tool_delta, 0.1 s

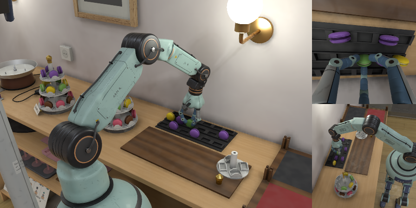R 149 762 1233, -8 99 6, -47 -9 88, 26, tips 0 -20 147, 19 11 147, -18 11 147. Base. Camera 1656, -1 48 88, 100 1 0

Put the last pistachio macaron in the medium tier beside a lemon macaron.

R500500500500500500483t500501499i496497500m501499499
